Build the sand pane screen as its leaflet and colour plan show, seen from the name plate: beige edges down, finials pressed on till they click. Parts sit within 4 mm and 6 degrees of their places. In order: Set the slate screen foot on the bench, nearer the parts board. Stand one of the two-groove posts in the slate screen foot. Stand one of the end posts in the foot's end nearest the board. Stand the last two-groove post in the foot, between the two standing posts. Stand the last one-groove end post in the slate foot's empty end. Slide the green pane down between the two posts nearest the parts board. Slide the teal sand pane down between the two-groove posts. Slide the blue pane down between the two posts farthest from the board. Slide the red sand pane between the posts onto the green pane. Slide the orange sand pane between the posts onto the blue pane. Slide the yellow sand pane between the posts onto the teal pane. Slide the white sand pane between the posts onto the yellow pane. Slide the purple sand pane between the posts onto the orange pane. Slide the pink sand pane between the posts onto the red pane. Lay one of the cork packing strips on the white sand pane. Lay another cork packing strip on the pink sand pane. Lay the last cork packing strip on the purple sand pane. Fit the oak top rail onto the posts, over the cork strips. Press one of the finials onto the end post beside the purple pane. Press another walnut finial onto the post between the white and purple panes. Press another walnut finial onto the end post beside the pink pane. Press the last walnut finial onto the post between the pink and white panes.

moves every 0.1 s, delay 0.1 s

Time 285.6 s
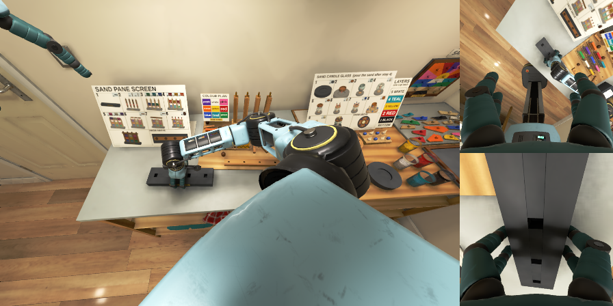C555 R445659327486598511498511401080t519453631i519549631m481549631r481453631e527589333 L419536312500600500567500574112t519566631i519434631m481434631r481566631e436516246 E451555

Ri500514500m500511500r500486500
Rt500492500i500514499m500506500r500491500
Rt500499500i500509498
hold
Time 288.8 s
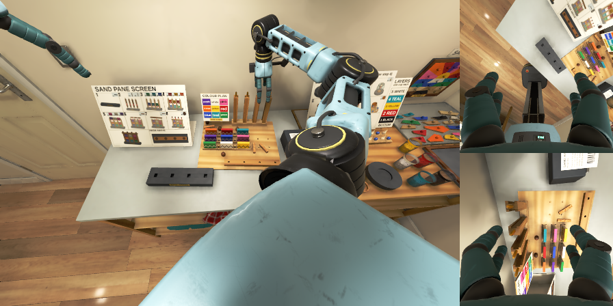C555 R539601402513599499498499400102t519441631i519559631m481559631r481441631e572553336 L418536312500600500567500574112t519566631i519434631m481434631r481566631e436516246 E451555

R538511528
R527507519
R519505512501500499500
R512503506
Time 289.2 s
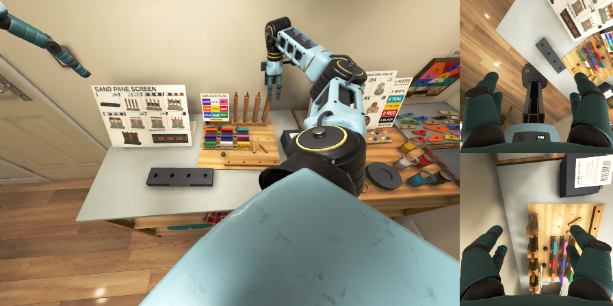C555 R551604411513599499498499400102t519441631i519559631m481559631r481441631e568555338 L418536312500600500567500574112t519566631i519434631m481434631r481566631e436516245 E451555

R508501503
R504500501
hold
hold
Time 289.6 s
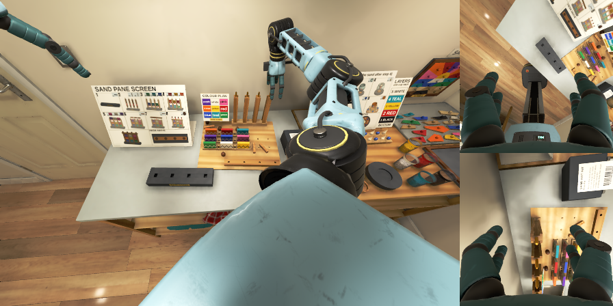C555 R553605413514599499498500400102t519441631i519559631m481559631r481441631e567555339 L418536312500600500567500574112t519566631i519434631m481434631r481566631e436516245 E451555

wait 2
L503505498500500498500
L508515500499501494500
L516529504498502487500
L527544506496502479500
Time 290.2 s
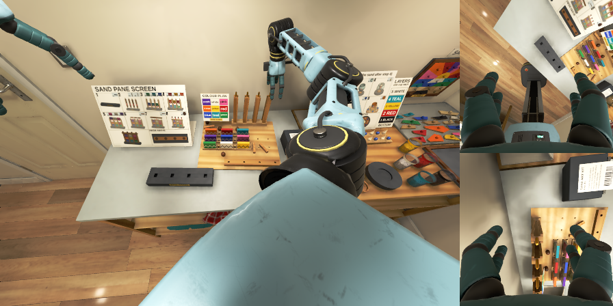C555 R553605413514599500498500400102t519441631i519559631m481559631r481441631e566555339 L420539313503600499567498574112t519566631i519434631m481434631r481566631e436517246 E451555

L540558506493502469500
L554566502490502460500e475539505
L569569495486501452500e471548503
L580563485481499444500e468558499
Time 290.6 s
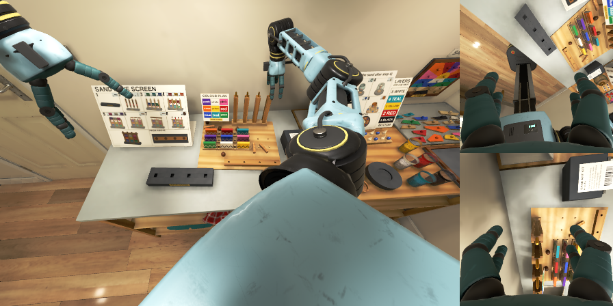C555 R553605413514599500498500400102t519441631i519559631m481559631r481441631e567555339 L433556315535593491566483573112t519566631i519434631m481434631r481566631e430525247 E451555

L588550475474496437500e469569496
L589531465467495431500e471579492
L581508458459495426500e475588484
L564486455452498423500e483595476
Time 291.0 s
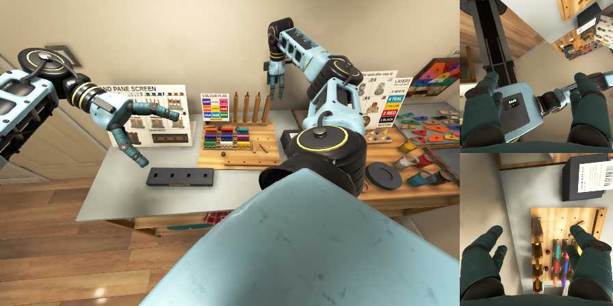C555 R553605413514599500498500400102t519441631i519559631m481559631r481441631e567555339 L462571308584547472546467583112t519566631i519434631m481434631r481566631e419544246 E451555

L539469456445501422500e490598467
L510463465439505423500
L482470481433507426500
L458491501427509430500e513588439
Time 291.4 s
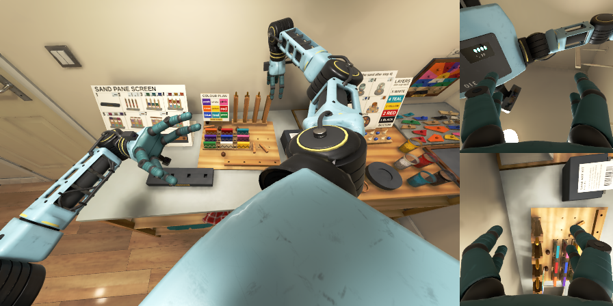C555 R553605413514599499498500400102t519441631i519559631m481559631r481441631e567555339 L474560295585454473527493596112t519566631i519434631m481434631r481566631e413573237 E451555

L442523521421511436500e519580429
L436561533416515441500e523569423
L438596534415519443500e525556419
L447622525418522443500e525542419
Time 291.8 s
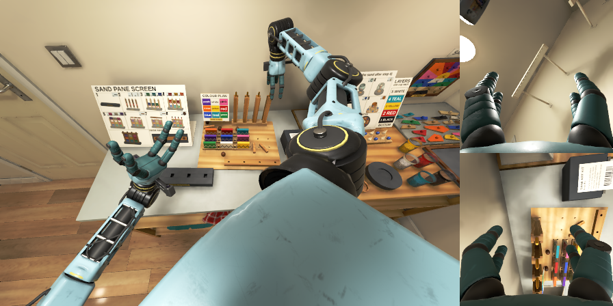C555 R553605413514599499498500400102t519441631i519559631m481559631r481441631e566555339 L456566303535412531550545574112t519566631i519434631m481434631r481566631e417598217 E451555

L461635509425522443500e525531422
L476635492433519444500e524520429
L489625478443515448500e522512437
L499607470452512454500e518506447
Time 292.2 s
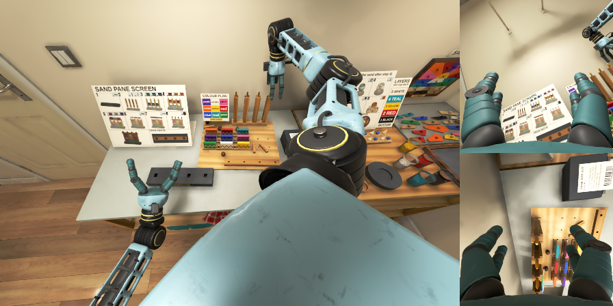C555 R553605413514599499498500400102t519441631i519559631m481559631r481441631e566555339 L443607309506450586590540518112t519566631i519434631m481434631r481566631e424610193 E451555

L505585469463508463500e515502458
L507560473473505473500e511500470
L506537482483503483500e507500482
L503518490
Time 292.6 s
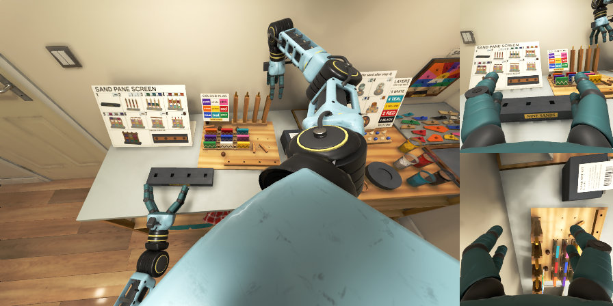C555 R553605413514599500498500400102t519441631i519559631m481559631r481441631e566555340 L444634301502486599600505499112t519566631i519434631m481434631r481566631e429611178 E451555

hold
L500502498499500499500
hold
hold
hold
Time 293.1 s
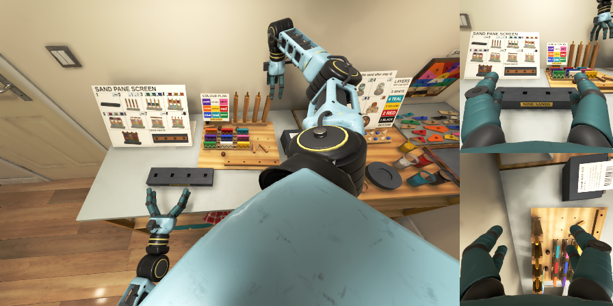C555 R553605413514599500498500400102t519441631i519559631m481559631r481441631e566555340 L445638299502491600600500498112t519566631i519434631m481434631r481566631e429611176 E451555

hold
L500499498
hold
L500499497
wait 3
R500504498t500504500i500496500m500497500r500503500
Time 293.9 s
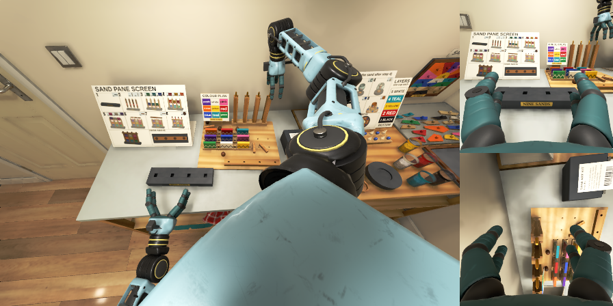C555 R553605413514599500498500400102t519441631i519559631m481559631r481441631e566555340 L445637299502491600600500498112t519566631i519434631m481434631r481566631e429611175 E451555

R501509497t500513500i500488500m500489500r500511500
R502516497t500513500i500488500m500489500
R503521498t500512500i500489500m500489500r500511500
R503523498t500512500i500489500m500489500r500511500
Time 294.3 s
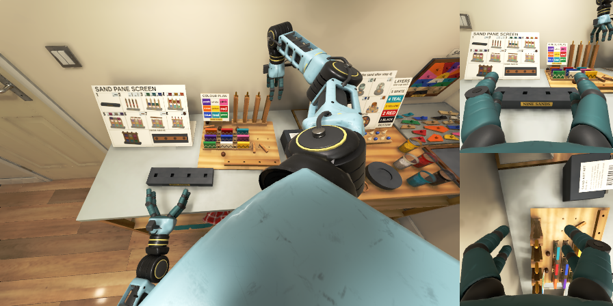C555 R554608413514599499498500400080t519453631i519549631m481550631r481450632e567556339 L445637299502491600600500498112t519566631i519434631m481434631r481566631e429611175 E451555

R503522498t500513500i500488500m500489500r500511500
R502517498t500512500i500488500m500489500r500511500 L500499499
R502512498t500505500i500488500m500489500r500511500
Rt500504500i500495500m500495500r500505500
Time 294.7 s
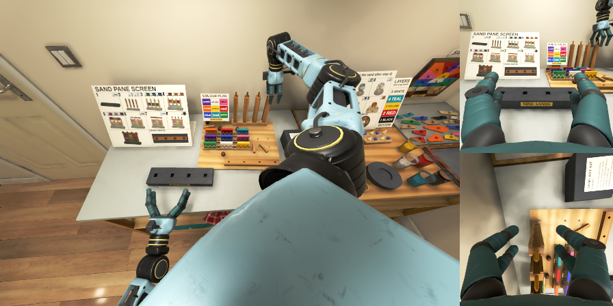C555 R554615413514599499498500400053t519467631i519536631m481538632r481462632e567557339 L445637299502491600600500498112t519566631i519434631m481434631r481566631e429611175 E451555

Ri500495500m500495500r500505500
Ri500497499m500497499r500503499
Rt500508498i500486497m500487497r500514497
Rt500503500i500495499m500495499r500505499
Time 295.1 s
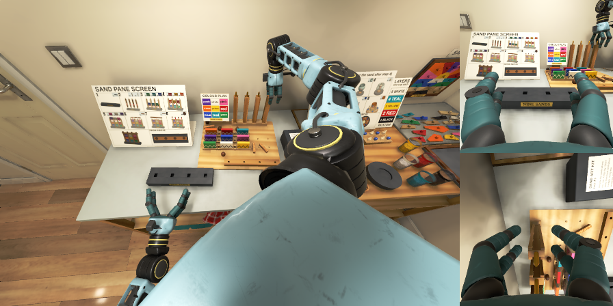C555 R555617413514599500498500400045t519470631i519530631m481532631r481468631e567558339 L445637299502491600600500498112t519566631i519434631m481434631r481566631e429611175 E451555

Rt500499500i500502500m500500501r500500501
Rt500504501i500497501m500497501r500503501
Rt500511501i500490501m500489501r500511501
Ri500489501r500512500
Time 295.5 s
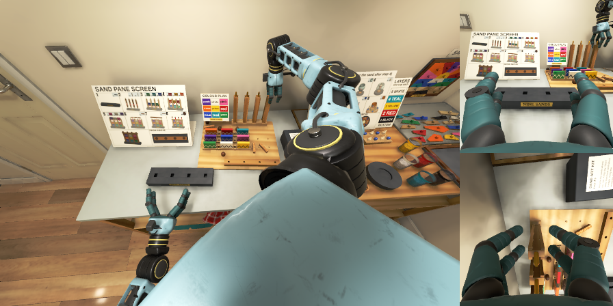C555 R555617413514599500498500400035t519474631i519525631m481526631r481474631e567558339 L445637299502491600600500498112t519566631i519434631m481434631r481566631e429611175 E451555

Rt500502499i500497499m500496499r500505499
Rt500507497i500488496m500487495r500513495
Rt500513494i500480491m500477490r500523490
Rt500518492i500475487m500471486r500528486
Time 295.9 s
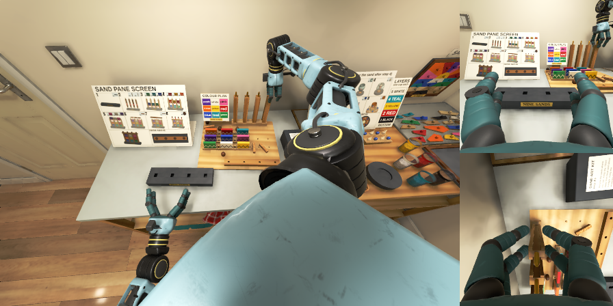C555 R555617413514599500498500400014t519484630i519514629m481519631r481481631e567558339 L445637299502491600600500498112t519566631i519434631m481434631r481566631e429611175 E451555

Rt500512495i500482491
Rt500507497i500490494
Ri500490495
Rt500506497
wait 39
R500498498
R500492498
R500483498501500501500
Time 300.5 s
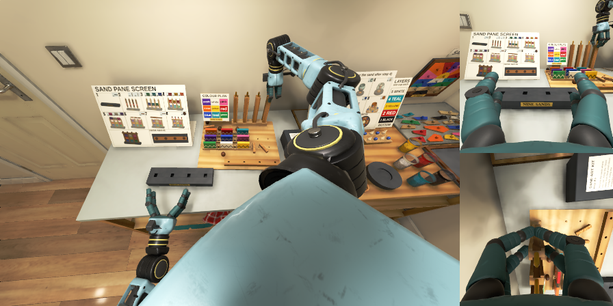C555 R555617413514599500498500400000t519492627i519503625m481518631r481482630e567558339 L445637299502491600600500498112t519566631i519434631m481434631r481566631e429611175 E451555

R500472498501499501500
R500463498501498500500
R500455498500492500500
R499449497500484500500r500527487
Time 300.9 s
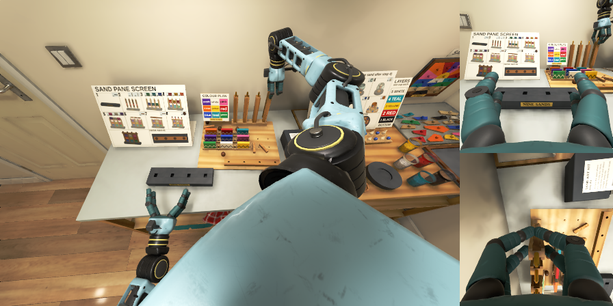C555 R554610413513599501499501400000t519492627i519503625m481518631r481482630e568556338 L445637299502491600600500498112t519566631i519434631m481434631r481566631e429611175 E451555

R492447492500474500500
R483449485500466500500
R470457476500460499500
R459466468500458499500
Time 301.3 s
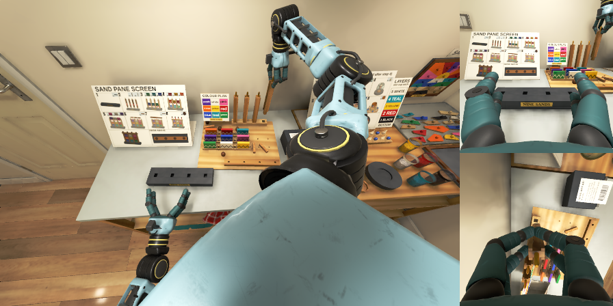C555 R552594412513599504522501402000t519492627i519503625m481518630r481482630e570552338 L445637299502491600600500498112t519566631i519434631m481434631r481566631e429611175 E451555

R448478460500456499500
R441487455499456500500
R436494451499456500500
R433497449498456500500
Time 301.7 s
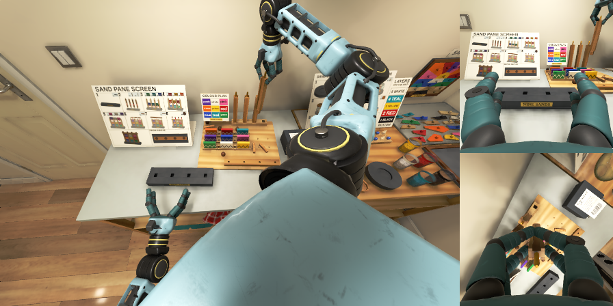C555 R538585402511599511563501423000t519492627i519503625m481518630r481482630e575549335 L444637299502491600600500498112t519566631i519434631m481434631r481566631e429611175 E451555

R431499448498456500500
R430500447498456501500
R430501447499456501500e481508512
R430500447499455501500e475508515
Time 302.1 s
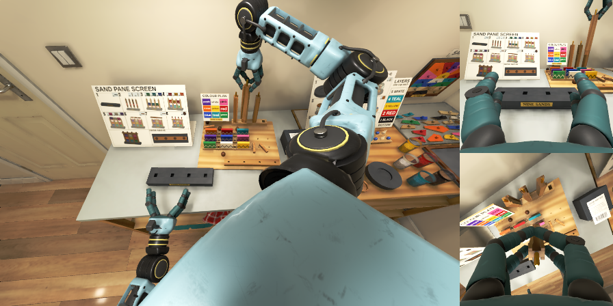C555 R517585387506599514592500460000t519492627i519503625m481518630r481482630e573550336 L445637299502491600600500498112t519566631i519434631m481434631r481566631e429611175 E451555

R430500447499455501500
R430500447499455500500
R429500448499456500500
R430502448499456500500
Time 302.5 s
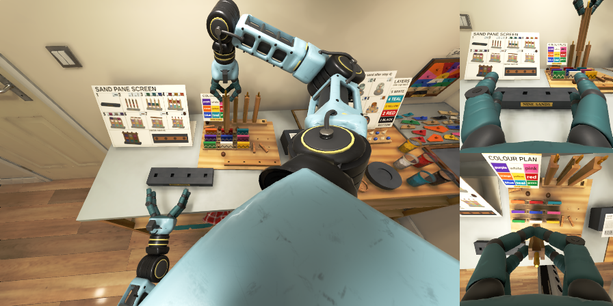C555 R495585371499599515600500508000t519492627i519503625m481518630r481482630e565553341 L445637299502491600600500498112t519566631i519434631m481434631r481566631e430611176 E451555

R431507449499456501500
R432512450499456501500
R434519451499456501500
R435525452500456501500
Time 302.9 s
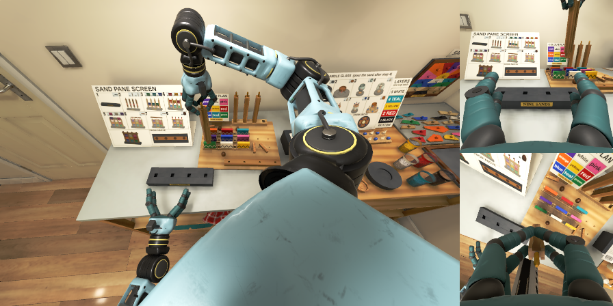C555 R473587356493599512585499553000t519492627i519503625m481518630r481482630e549558345 L445637299502491600600500498112t519566631i519434631m481434631r481566631e430611175 E451555

R436531452500455501500
R438535453500456501500
R441536456500458501500
R445535459499461501500
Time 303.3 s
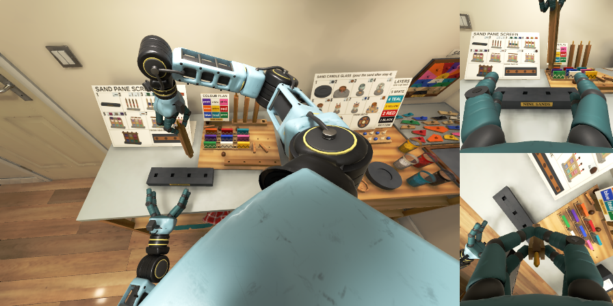C555 R453595342489599508551499586000t519492627i519503625m481518630r481482630e531564345 L445637299502491600600500498112t519566631i519434631m481434631r481566631e430611175 E451555

R454529465500467501500
R464523472500473501500
R475517480500481501500
R483512486500487501500
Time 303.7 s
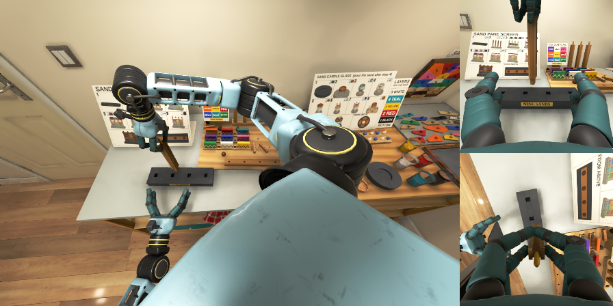C555 R437605331487599503515499599000t519492627i519503625m481518631r481482630e518567342 L445637299502491600600500498112t519566631i519434631m481434631r481566631e430611176 E451555

R489507491500492501500
R493504494500495501500
hold
hold
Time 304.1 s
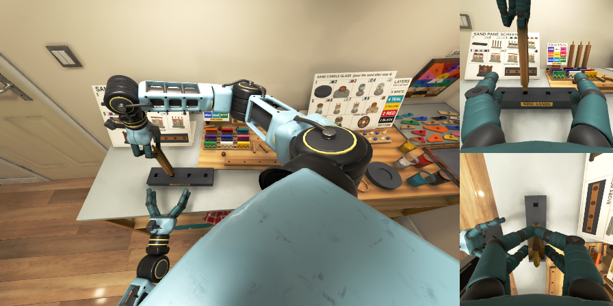C555 R432608327486599501503499600000t519492627i519503625m481518630r481482630e514568340 L445637299502491600600500498112t519566631i519434631m481434631r481566631e430611176 E451555

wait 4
R501499500
hold
hold
R502501500500501500500
R503503501500502500500
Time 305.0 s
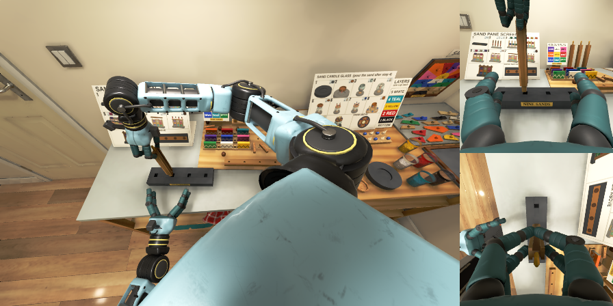C555 R432609327486599501502500600000t519492627i519503625m481518630r481482630e514569340 L445637299502491600600500498112t519566631i519434631m481434631r481566631e430611176 E451555

R503504501
R502503501500502500500
R502503500
R501503500
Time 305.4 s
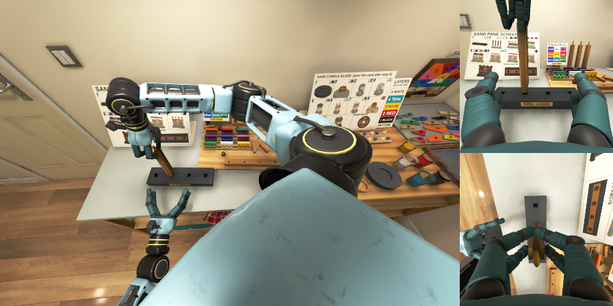C555 R432610327486599501503500600000t519492627i519503625m481518630r481482630e514569340 L445637299502491600600500498112t519566631i519434631m481434631r481566631e430611176 E451555

R501504499
R501505499
R501506499
R501506499
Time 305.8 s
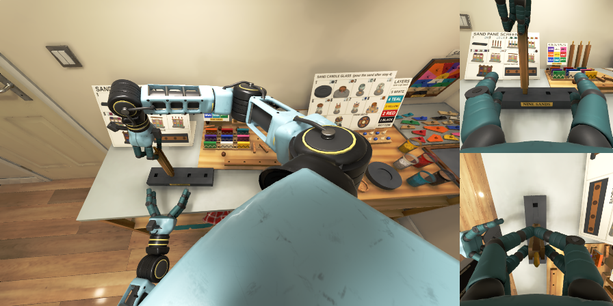C555 R432611328486599501504500600000t519492627i519503625m481518631r481482630e514570340 L445637299502491600600500498112t519566631i519434631m481434631r481566631e430611176 E451555

R501506499
R501507499
R500507500
R500507500
